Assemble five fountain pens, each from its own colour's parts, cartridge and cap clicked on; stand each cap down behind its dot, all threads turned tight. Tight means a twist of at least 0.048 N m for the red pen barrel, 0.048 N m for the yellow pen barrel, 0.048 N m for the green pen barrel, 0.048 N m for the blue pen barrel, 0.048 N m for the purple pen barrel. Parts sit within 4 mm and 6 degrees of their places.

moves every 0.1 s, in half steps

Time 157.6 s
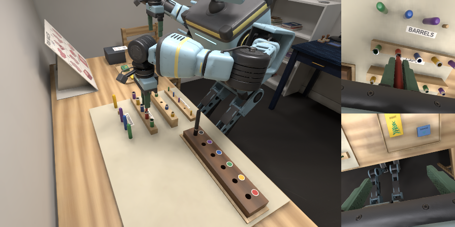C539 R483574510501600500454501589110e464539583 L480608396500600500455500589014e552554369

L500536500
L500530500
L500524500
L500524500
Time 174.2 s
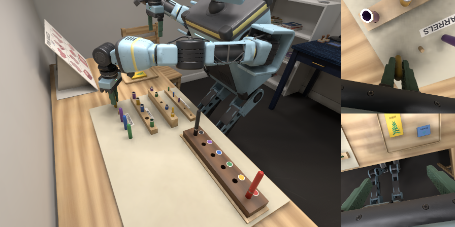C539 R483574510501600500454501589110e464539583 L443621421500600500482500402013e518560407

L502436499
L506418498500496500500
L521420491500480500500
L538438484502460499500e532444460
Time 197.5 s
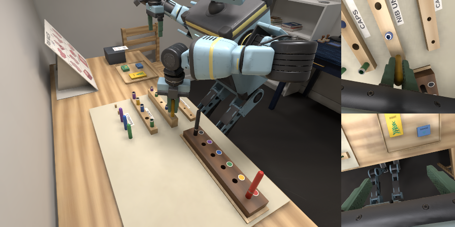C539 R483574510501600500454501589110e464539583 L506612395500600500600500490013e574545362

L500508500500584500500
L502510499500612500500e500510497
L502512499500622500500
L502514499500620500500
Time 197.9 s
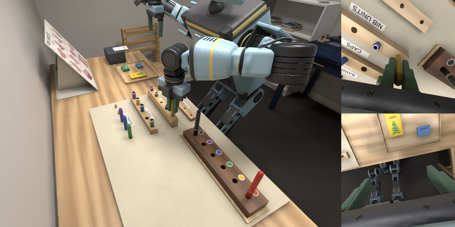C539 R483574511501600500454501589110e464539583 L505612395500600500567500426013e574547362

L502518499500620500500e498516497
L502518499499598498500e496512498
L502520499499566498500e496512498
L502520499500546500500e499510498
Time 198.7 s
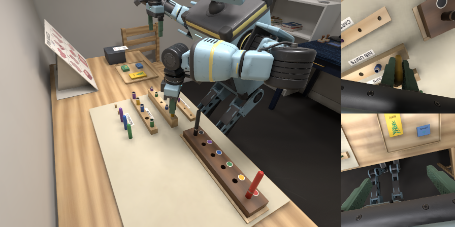C539 R483574511501600500454501589110e464539583 L505612395499600500474499403013e574549361

L502526499499594498500
L502528499500614500500e498518497
L500528497502616499500e500510497
L500528497500616497500
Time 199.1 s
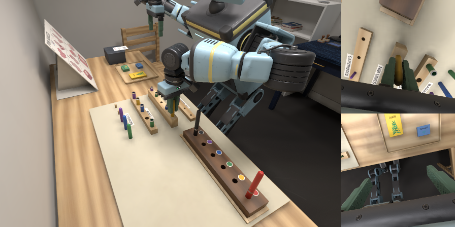C539 R483574511500600500454501589110e464539583 L506613395499600500415499448013e574550361

L500528497499616498500
L500528497500616500500
L500528497500616500500e499512498
L500528497500618500500
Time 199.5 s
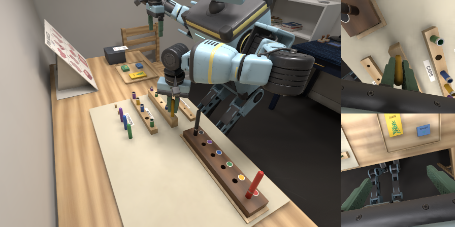C539 R483574511500600500454501589110e464539583 L506613395499600500405499530013e574552360

L500528497499616498500
L498502497500480500500e498498501
hold
hold
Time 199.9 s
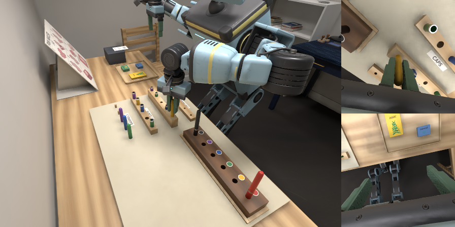C539 R483575510501600500454501589110e464539583 L505612395500600500411500545013e574552360

hold
hold
L499502498500500500510
L499502498500500500509
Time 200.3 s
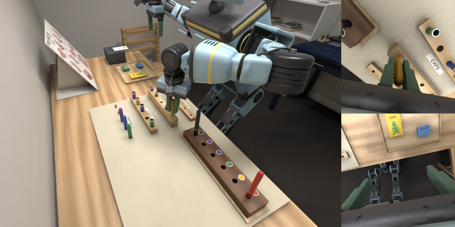C539 R483574511501600500454501589110e464539583 L505613395500600500409500542023e574552360

hold
hold
L500502500500496500500
L500506500500476500500
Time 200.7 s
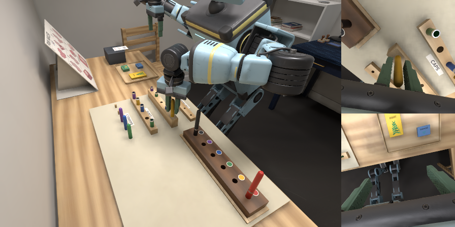C539 R483574510501600500454501589110e464539583 L505613395500600500408500539022e574552360

L500510500500452500500
L500514500500428500500
L500518500502416499500e500498500
L500516500503424500500
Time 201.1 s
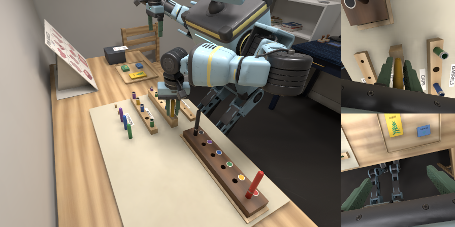C539 R483575510501600500454501589110e464539583 L505616395500600500401500487022e573552360

L500512500500438500478
L500508500500464500500
L500502500500488500500
hold
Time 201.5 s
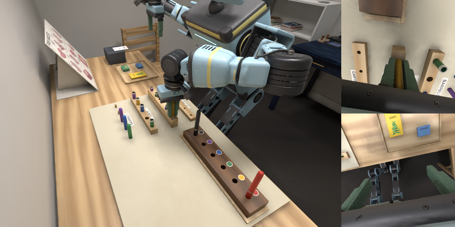C539 R483574510501600500454501589110e464539583 L505617395500600500406500465014e573552360

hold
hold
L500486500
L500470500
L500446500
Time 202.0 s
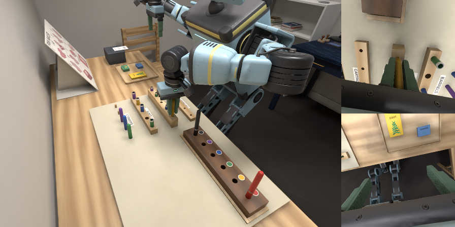C539 R483574510501600500454501589110e464539583 L505614395500600500406500465014e574551360

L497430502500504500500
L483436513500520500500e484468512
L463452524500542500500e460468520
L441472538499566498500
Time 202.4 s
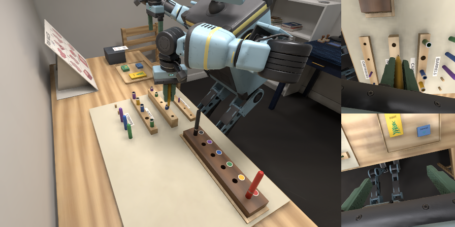C539 R483574510501600500454500589110e464539583 L500600398500600500401500486014e570545363

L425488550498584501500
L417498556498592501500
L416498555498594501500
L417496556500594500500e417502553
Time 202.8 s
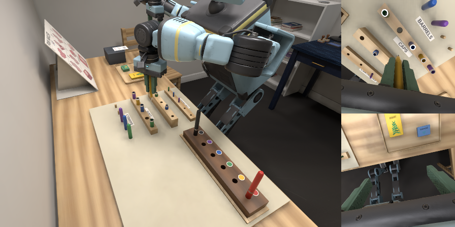C539 R483574510501600500454500589110e464539583 L482599410500600500415500552014e551546372

L420496554500590500500
L434500543500580503500
L453506531500562503500
L473514518500534503500
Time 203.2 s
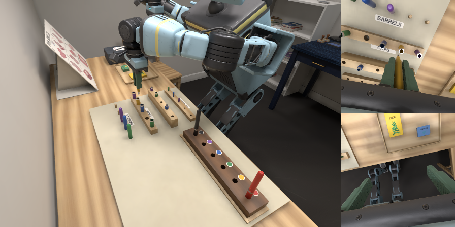C539 R483574510501600500454500589110e464539583 L469600419500600500452500588014e538547382

L485520509500512500500
L494514502
L498506501500500500500
hold
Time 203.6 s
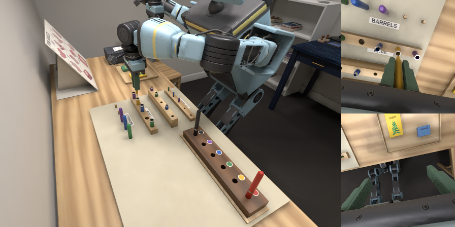C539 R483574510501600500454501589110e464539583 L468602419500600500454500589014e536549383

hold
L502514499
L502528499
L500538500
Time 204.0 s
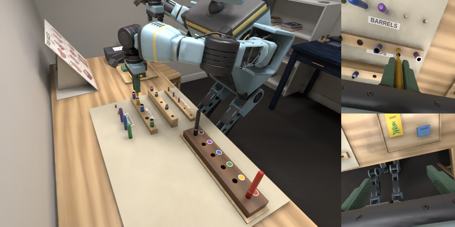C539 R483574510501600500454501589110e464539583 L468606419500600500454500589014e536551383

L500538500
L500534500
L500528500
L500526500
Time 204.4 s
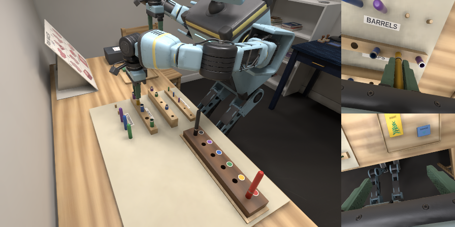C539 R483574510501600500454501589110e464539583 L468613419500600500454500589014e536554382

L500526500e499506498
L501526502
L502534499
L502534499
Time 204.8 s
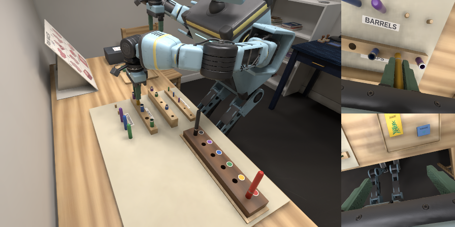C539 R483574511500600500454501589110e464539583 L468614419498600500454499589014e536554382

hold
hold
L502516499
L502496499
L500462497
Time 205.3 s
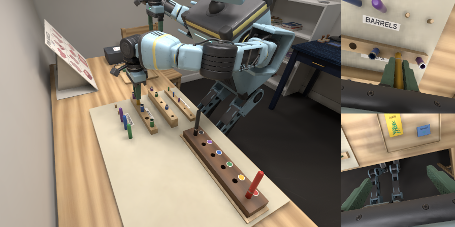C539 R483575511501600500454501589110e464539583 L468614419500600500454500589014e535554382

L502426496
L511412489
L522422473
L537452446500498500500e546472467
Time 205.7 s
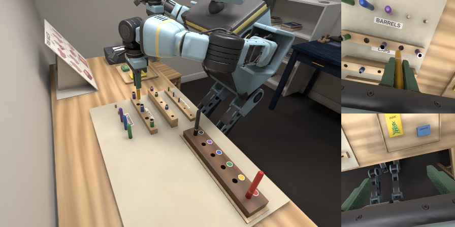C539 R483574511501600500454501589110e464539583 L471597417499600500454500589014e539547381

L553482424500494500500
L563498414
L563500411499496498500
L563502411499494498500
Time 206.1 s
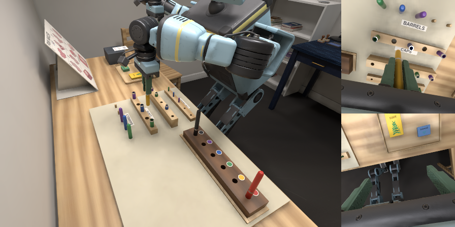C539 R483574510501600500454501589110e464539583 L483595399499600500451500587014e554547370

L563502411500494500500e581506458
L564504413500496500500
L563502411499494498500
L561504413499494498500
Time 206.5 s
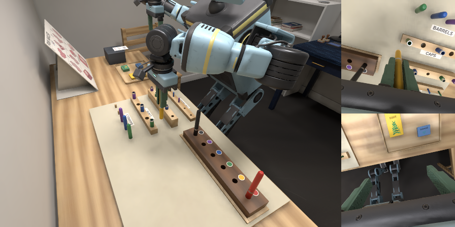C539 R483574510501600500454501589110e464539583 L497596380499600500448500585014e571549362

L563502411500496500500
L566502412500496500500
L564502413500494500500e567510489
L563502411499494498500e562510493
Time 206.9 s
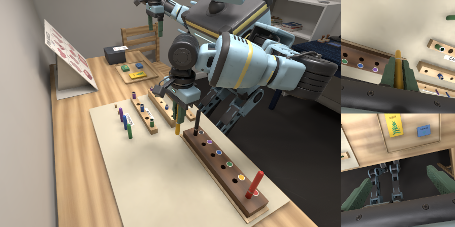C539 R483574510501600500454501589110e464539583 L511596361499600500445499583014e587553358

L563502411499496498500e559514495
L563504411499496498500e553516497
L561502413500494500500e547514499
L561502413500494500500e544510502
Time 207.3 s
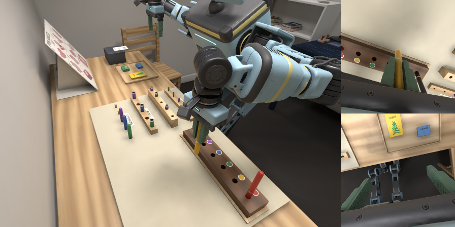C539 R483575510501600500454501589110e464539583 L525597342500600500442500581014e599556357

L563502414
L567504426497496500500
L573508444
L575512476499496498500
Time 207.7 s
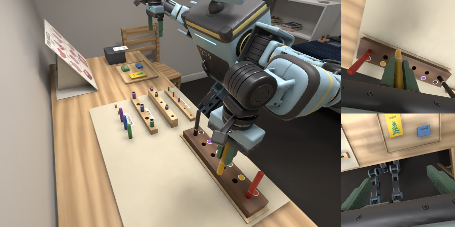C539 R483574510501600500454501589110e464539583 L540598326500600500439500580014e608559358

L571516504
L549524511500500500500
L522526506
L504518502
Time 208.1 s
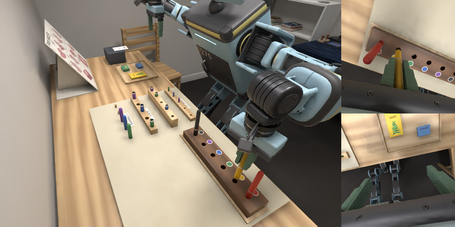C539 R483574511501600500454501589110e464539583 L551603327500600500439500579014e619563360

hold
L501500502
hold
L500500500
